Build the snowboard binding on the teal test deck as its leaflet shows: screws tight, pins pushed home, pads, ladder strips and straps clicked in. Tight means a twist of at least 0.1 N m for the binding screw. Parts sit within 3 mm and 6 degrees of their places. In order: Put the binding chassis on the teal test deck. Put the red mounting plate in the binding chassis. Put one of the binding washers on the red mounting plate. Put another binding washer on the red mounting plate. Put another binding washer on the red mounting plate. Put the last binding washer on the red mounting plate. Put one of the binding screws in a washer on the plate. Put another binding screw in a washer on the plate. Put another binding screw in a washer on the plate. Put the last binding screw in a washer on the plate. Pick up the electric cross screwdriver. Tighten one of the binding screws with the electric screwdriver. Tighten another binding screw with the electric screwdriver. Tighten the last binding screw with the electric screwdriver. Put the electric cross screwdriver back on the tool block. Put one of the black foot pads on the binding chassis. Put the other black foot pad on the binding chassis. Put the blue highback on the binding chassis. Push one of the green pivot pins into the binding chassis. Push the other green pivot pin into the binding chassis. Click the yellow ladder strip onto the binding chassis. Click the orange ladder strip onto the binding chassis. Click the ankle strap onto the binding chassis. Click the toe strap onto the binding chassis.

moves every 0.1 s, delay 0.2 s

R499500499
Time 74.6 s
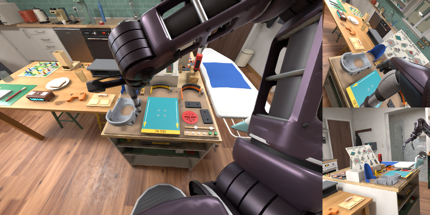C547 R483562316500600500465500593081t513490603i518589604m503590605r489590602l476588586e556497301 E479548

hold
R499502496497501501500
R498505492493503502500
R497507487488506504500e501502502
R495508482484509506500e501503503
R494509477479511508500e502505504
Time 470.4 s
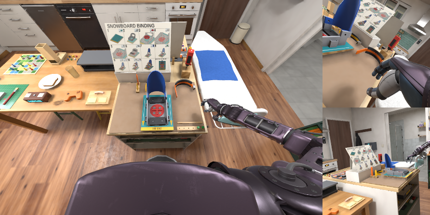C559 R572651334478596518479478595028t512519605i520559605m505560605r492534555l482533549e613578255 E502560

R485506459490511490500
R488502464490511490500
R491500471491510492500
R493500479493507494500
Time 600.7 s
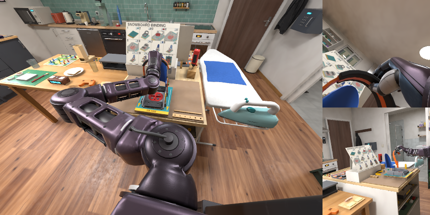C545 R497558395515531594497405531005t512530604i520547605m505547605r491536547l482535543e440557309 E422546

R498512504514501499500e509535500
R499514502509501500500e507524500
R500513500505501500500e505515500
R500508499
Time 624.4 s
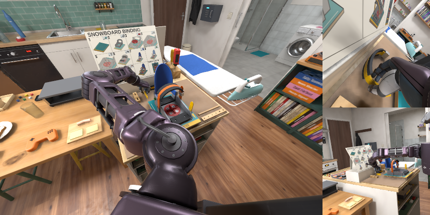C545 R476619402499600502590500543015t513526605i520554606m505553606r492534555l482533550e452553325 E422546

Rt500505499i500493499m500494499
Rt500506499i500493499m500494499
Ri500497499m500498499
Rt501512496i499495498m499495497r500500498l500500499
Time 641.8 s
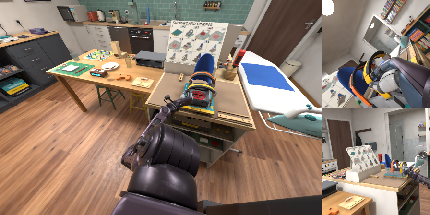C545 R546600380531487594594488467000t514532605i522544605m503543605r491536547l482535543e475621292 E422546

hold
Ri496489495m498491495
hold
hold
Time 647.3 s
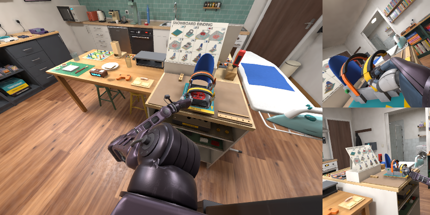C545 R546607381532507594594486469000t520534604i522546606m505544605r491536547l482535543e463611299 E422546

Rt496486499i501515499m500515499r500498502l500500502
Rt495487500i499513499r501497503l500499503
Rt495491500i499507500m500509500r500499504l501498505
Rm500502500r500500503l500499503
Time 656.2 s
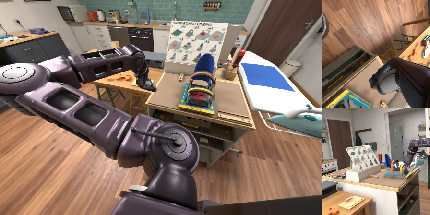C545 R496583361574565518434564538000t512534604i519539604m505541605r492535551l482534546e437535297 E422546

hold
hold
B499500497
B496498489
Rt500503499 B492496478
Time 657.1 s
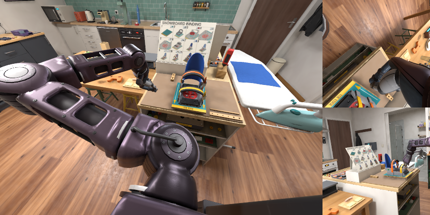C545 R497583361574565517434565538000t512533604i519539604m505541605r492535551l482534546e435535296 E422546

B475491432
B472490427
B471490425
B471490423
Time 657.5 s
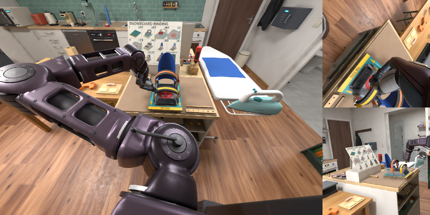C545 R497583361574565517434565538000t512533604i519539604m505541605r492535551l482534546e434535295 E422546

B471490423
B473490426
B475490432
B476491437
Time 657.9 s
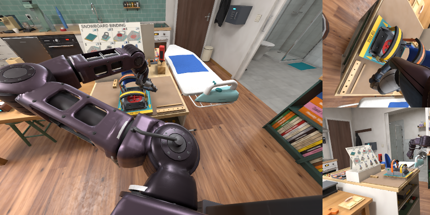C545 R496583361574565517434565538000t512533604i519539604m505541605r492535551l482534546e433535295 E422546

B479492445
B483493454
B487495464
B491497475
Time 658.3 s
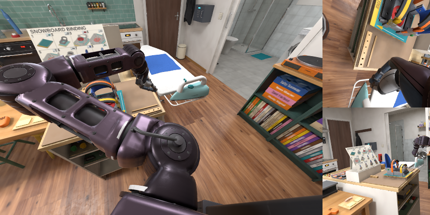C545 R496583361574565517434565538000t512533604i519539605m505541605r492535551l482534546e434535295 E422546

B495498487
hold
hold
Rt500504499
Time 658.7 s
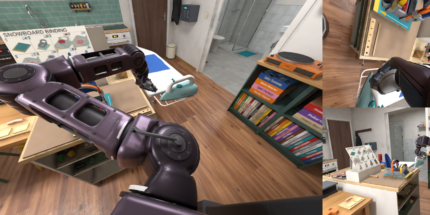C545 R496583361574565518434564538000t512533604i520539605m505541605r492535551l482534546e436535297 E422546

hold
hold
E502499
E519496
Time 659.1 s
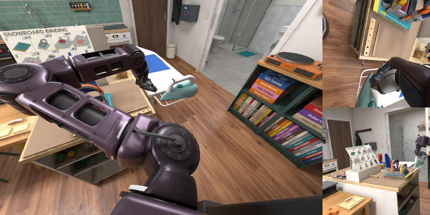C545 R496583361574565517434565538000t512534604i520539605m505541605r492535551l482534546e437535297 E422546

E548491
E581485
E603480
E607480
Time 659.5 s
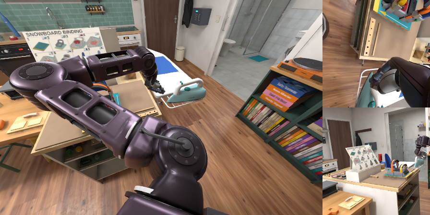C544 R511583361575565509439565546000t512534604i520540605m505541605r492535551l482534546e445535304 E429545

E592483
E560489
hold
hold
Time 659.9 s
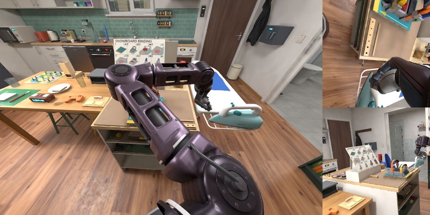C539 R565585345572565476464565567000t512534604i520540605m505541605r492535551l482534546e481537321 E453540

hold
hold
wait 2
R495501506502503503500
R490502515504505507500
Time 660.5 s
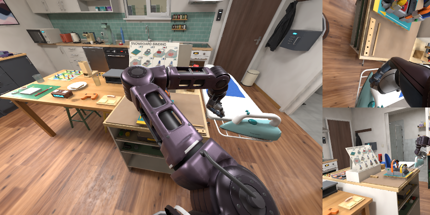C538 R573585340570565472468565569000t512534604i520540605m505541605r492535551l482534546e487537323 E457539

R486504522506508510500
R484505526507510513500
R482505529507510514500e513483502
R483505528507510514500e515480502
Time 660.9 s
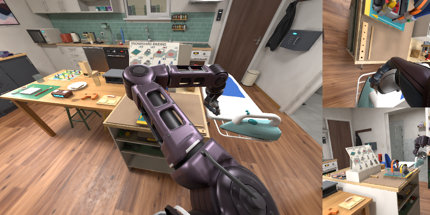C538 R568587348560574470468557576000t512534604i520540605m505541605r492535551l482534546e490536324 E457539

R483505527508510514500
R484505527508510515500
R485505526507510515500e519486504
R485505526507510515500e520484503
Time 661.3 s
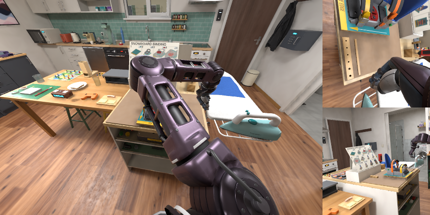C538 R561589359541586470470544585000t512534604i520540605m505541605r492535551l482534546e494531324 E457539

R485504525507509515500
R486505524507509515500
R487505524507510515500
R487505524506510515500
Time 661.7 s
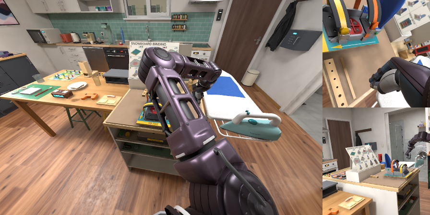C538 R554592371517595474475529592000t512534604i520540605m505541605r492535551l482534546e501526326 E457539

R487505524506510515500
R488505523506510515500
R488505522506510515500
R488505522506510515500
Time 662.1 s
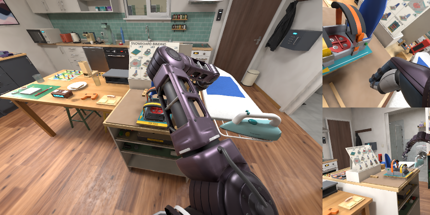C538 R547595382492598482484517597000t512534604i520540605m505541605r492535551l482534546e507527329 E457539

R488505522505510515500
R489505521505510516500
R489505521505510516500
R490505520505510515500
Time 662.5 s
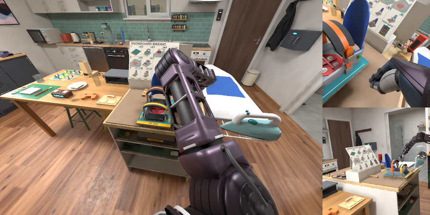C538 R541597392469595492497507600000t512534604i520540605m505541605r492535551l482534546e513529331 E457539

R489506520505510515500e510513506
R488507518504509514500e508514506
R486511514503506510500
R485516508502503506500
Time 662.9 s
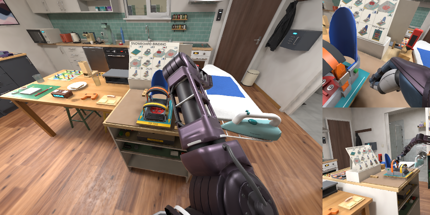C538 R536599402447585504510502599000t512534604i520540605m505541605r492535551l482534546e518532333 E457539

R485517504
R487514502
R491508500
hold
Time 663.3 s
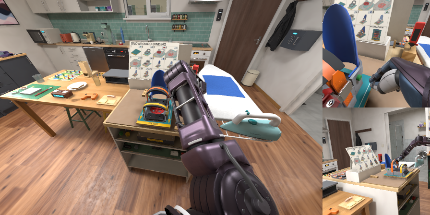C538 R530606407439579509516500599000t512534604i520540605m505541605r492535551l482534546e519538335 E457539

R500499498
hold
hold
hold
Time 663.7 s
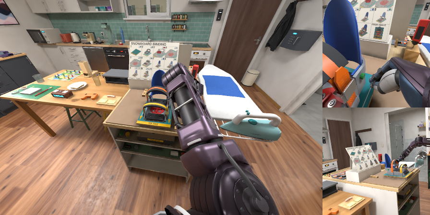C538 R528608407439579510516500599000t512534604i520540605m505541605r492535551l482534546e518539335 E457539

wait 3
R497499500500499500500
R493499502500498500500
R492500503
R493500502
R493499501
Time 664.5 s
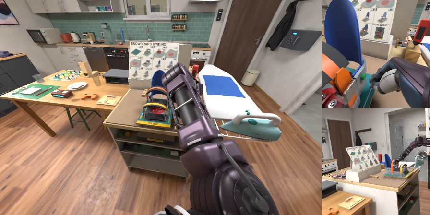C538 R526608408439579509515500599000t512534604i520540605m505541605r492535551l482534546e517540335 E457539

R494498500
R494499500
R494499499
hold
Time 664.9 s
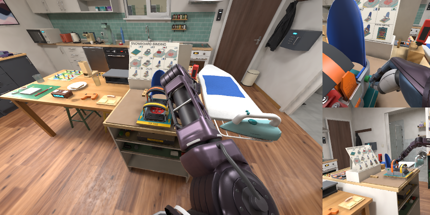C538 R524608409439579508514500599000t512534604i520540605m505541605r492535551l482534546e516540335 E457539

R495499499
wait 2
R497499499
R500499498
R501499498
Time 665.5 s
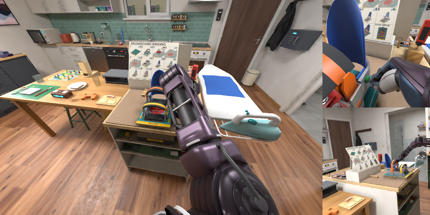C538 R523608409439579509515500599000t512534604i519539605m505541605r492535551l482534546e515540335 E457539

R504499498
R508499498
R512498497
R516491495
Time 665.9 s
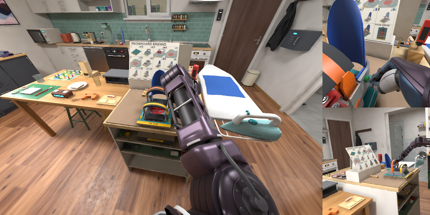C538 R525608409439579508514500599000t512534604i520540605m505541605r492535551l482534546e517540335 E457539

R518483491501501500500
R517480484501502500500t499497501i501507502m500505501r500500501l500500501
R513481476500502500500t499486501i502516502m501516501r500500502l500499502
R506486469t499479501i502523501m500519501r500500503l500499503
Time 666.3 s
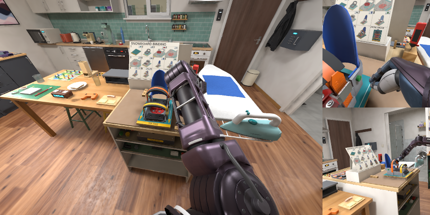C539 R532604406439579510515500599000t512534604i520540605m505541605r492535551l482534546e520538335 E457539

R501491464t500481500i501520499m500520500
R499493461t501489499i499513498r500500502l501499502
R499494461l500500501e496479490
R499494461t501499500r500500501l500500501e502476489
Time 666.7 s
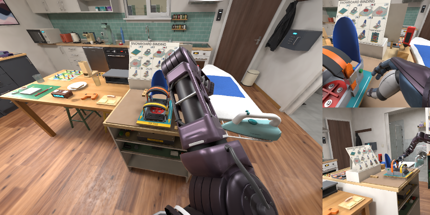C538 R534598393439579511517499599035t511515605i522562606m505562606r492535554l482533549e517528332 E457539

R499494462r500499501e508474488
R499495468t501500500e511477489
R498497476e508485492
R499499486
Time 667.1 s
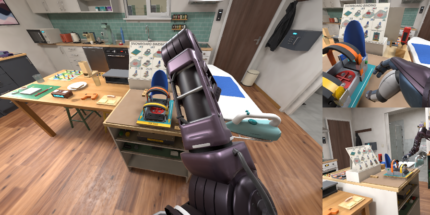C538 R534596378439579511517499599041t512512605i520565605m505566606r492534555l482533550e517518327 E457539

hold
hold
hold
hold
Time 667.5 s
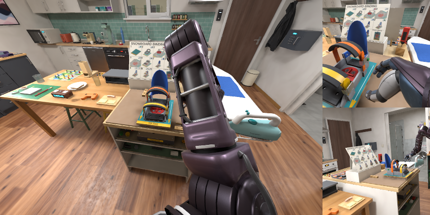C538 R534595373439579511517500599040t512513604i520565605m505566606r492534555l482533550e519513324 E457539

hold
hold
hold
hold
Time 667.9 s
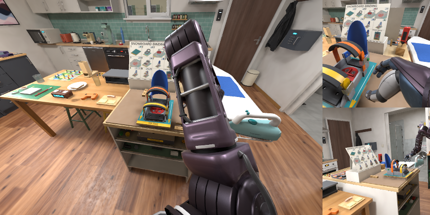C538 R534595373439579510516500599040t512513604i520565605m505566606r492534555l482533550e519513325 E457539

hold
hold
hold
hold
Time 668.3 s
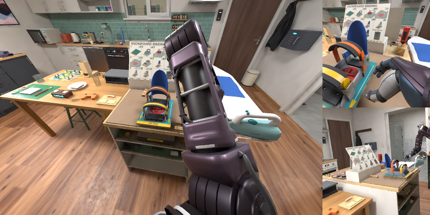C538 R534595373439579510516500599040t512513604i520565605m505566606r492534555l482533550e519514324 E457539

done
